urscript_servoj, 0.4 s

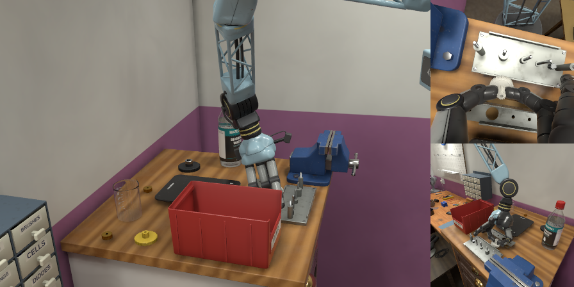R joints 0 74 -37 105 -126 -44 28, 488 -274 23, -33 9 -94, 15 99 5, 8, tips 0 -18 157, 30 118 163, 0 13 159, -30 118 163. Torso joints 806. Camera 588 925 643, 5 -93 -36, -100 -3 -5
servoj([-0.0035, 1.2844, -0.6481, 1.8311, -2.1992, -0.7712, 0.4831])
rq_move(241)
set_thumb([0.000, -0.018, 0.157])
set_index([0.030, 0.118, 0.163])
set_middle([0.000, 0.013, 0.159])
set_ring([-0.030, 0.118, 0.163])
set_torso([0.806])

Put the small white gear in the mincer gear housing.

servoj([-0.0181, 1.2512, -0.6688, 1.8567, -2.2119, -0.7872, 0.4823])
rq_move(255)
set_thumb([0.000, -0.014, 0.155])
set_index([0.030, 0.105, 0.171])
set_middle([0.000, 0.004, 0.155])
set_ring([-0.030, 0.105, 0.171])
